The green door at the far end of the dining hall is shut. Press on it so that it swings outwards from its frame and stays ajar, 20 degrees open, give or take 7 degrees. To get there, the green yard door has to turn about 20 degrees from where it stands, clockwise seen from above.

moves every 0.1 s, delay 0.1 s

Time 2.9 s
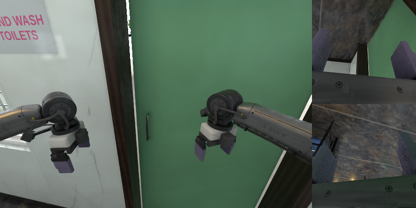C523 R549580332499600501596501528094e593547264 L436581330501600501498499600094e378549273 E510523

hold
E491510
E469533
E445560
E431575
E437569
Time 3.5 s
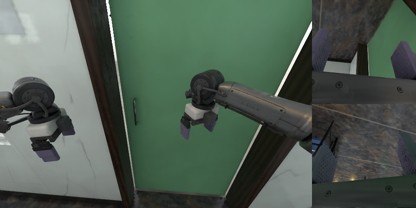C534 R529575341499600500589501545094e585543282 L418576318501600501480499598094e371544251 E499534

hold
hold
hold
hold
hold
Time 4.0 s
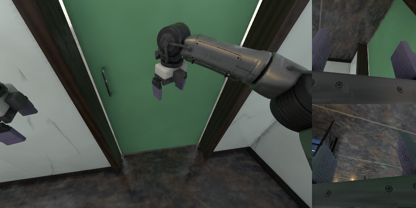C543 R513572345499600500582501557094e576540294 L406573307501600501467499594094e369541235 E491543

hold
hold
R504500498502500500460
R508500496505501499460
R517499493510501498460
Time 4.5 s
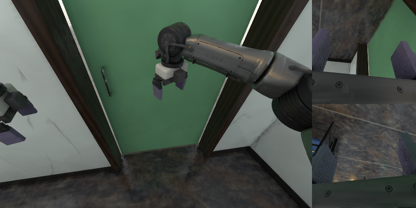C543 R515572344500600504583498556094e579539294 L406573307501600501467499594094e369541234 E491543

R524499490514501498500
R528499489515502498500
R529499488516502498460
R528499488516502498460
R528498488516502498460
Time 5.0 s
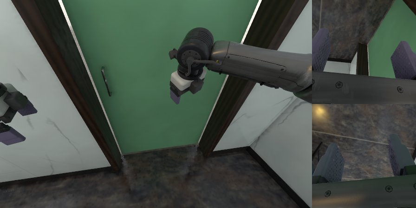C543 R529572338504595532584479550059e599536286 L406573307501600501467499594094e369541234 E491543

R528498488516502498460
R529498488516502497460
R528498488516502497460
R526498488515502498500
R519498491511501499500
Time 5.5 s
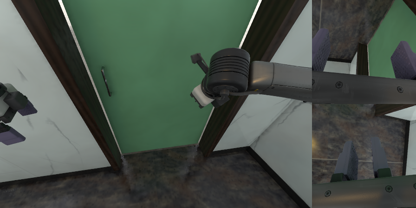C543 R544570331510580559584462538014e616537276 L406573307501600501467499594094e369541234 E491543

R512499495506501499500e511499491
hold
hold
hold
hold
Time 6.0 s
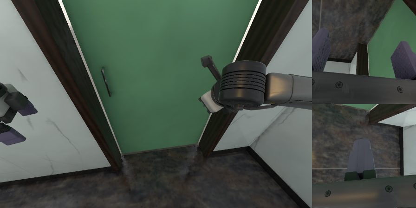C543 R547570330511577563584459535000e619537273 L406573307501600501467499594094e369541235 E491543

hold
B505500504
B514500510
R500499501501500500500 B525500518
B535499525
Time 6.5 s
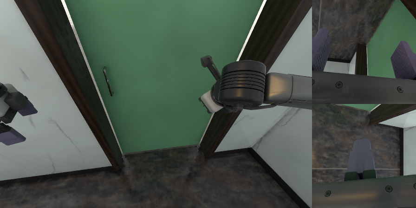C543 R547570330511577563584459535000e619537274 L406574307501600501467499594094e369541235 E491543

B544498532
R500500502 B551498537
B557496541
B562493545
B565491547
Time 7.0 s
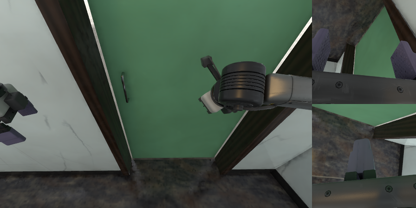C543 R547570330511577563584459535000e619537274 L406573307501600501467499594094e369541235 E491543

B566488548
B566485548
B564484547
B559483544
R499500499 B553482541
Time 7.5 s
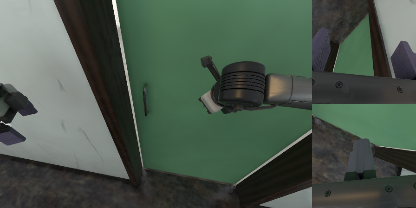C543 R547570330511576563584459535000e619537273 L406573307501600501467499594094e369541234 E491543

B547483536
B539485530
B530487524
B521490518
B512494510
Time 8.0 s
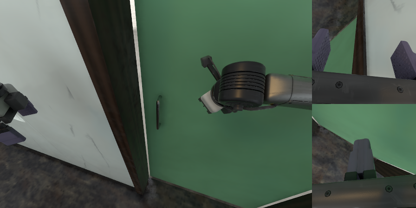C543 R547570330511576563584459535000e619537273 L406573307501600501467499594094e369541234 E491543

hold
hold
hold
hold
hold
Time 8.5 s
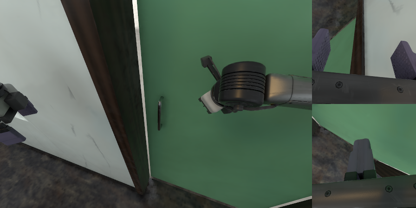C543 R547570330511577563584459535000e619537274 L406573307501600501467499594094e369541235 E491543

hold
hold
R503500507505502499500
R507500514510504498500
R509500519512506497500
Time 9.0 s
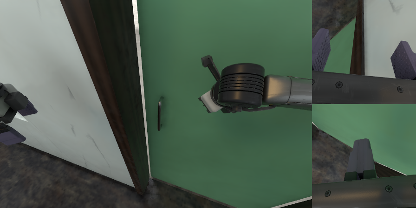C543 R548570333514572568584455530000e619538274 L406573307501600501467499594094e369541234 E491543

R509500522512505497500
R507500520508503498500
R506500517
R505500515
R505500515
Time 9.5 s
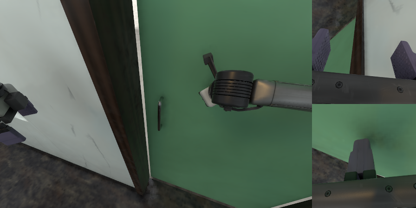C543 R552570343520563575584450520000e618540276 L406573307501600501467499594094e369541235 E491543

R505500515501501500500
R505500518e497499502
R506500520501501500500
R507500522501501500500
R508500525502501500500
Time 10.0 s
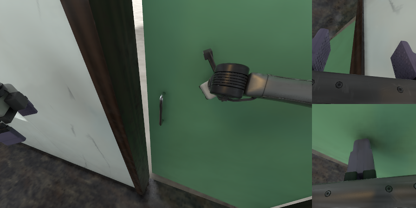C543 R555570353521562576585450517000e616541277 L406573307501600501467499594094e369541235 E491543

R509500528502501499500
R510499529502502499500
R511499530
R512499530502501500500
R512500529502502500500e492502506
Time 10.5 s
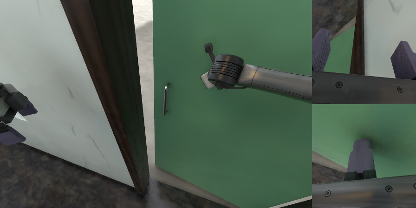C543 R561570369524559577584448514000e613543281 L406573307501600501467499594094e369541235 E491543

R512500528502502499500e491501506
R513500528502501499500e492503506
R513500527502501500500
R513499525502501500500
R512499522502501499500
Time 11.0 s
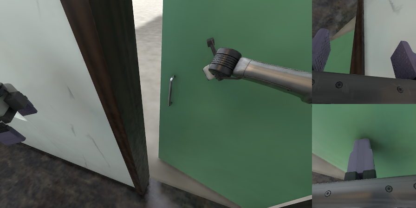C543 R568570383526556578584447510000e609545284 L406573307501600501467499594094e369541234 E491543

R512500520502501499500
R511500519
R510500517501501500500
R509500515501502500500
R508500513
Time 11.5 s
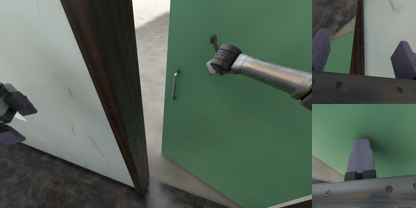C543 R574570393528554579584446507000e604547288 L406573307501600501467499594094e369541235 E491543

R508500512501501499500
R507500510
R505500508
R504500506
R503500504
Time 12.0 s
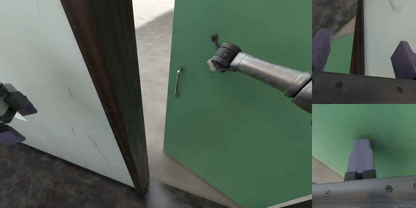C543 R578570398530554579584446506000e602548289 L406573307501600501467499594094e369541235 E491543

hold
hold
hold
R498500494500500500540
R495500485498500501540
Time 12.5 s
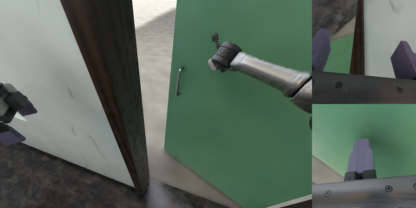C543 R577570398530554579584446506000e602548289 L406573307501600501467499594094e369541234 E491543

R491501471496500502540
R486501459494499502540e521489485
R484502453492499503540e521488484
R484502451492499503540e519490485
R483501451492499503540
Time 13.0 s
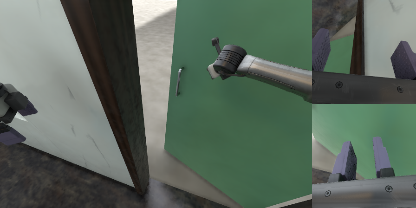C543 R570571377526563573586450512037e613544282 L406574307501600501467499594094e369541234 E491543

R483502450492499503540
R483502451492499503540
R485502454492500502539
R489501466494500502500
R493501480496500501500
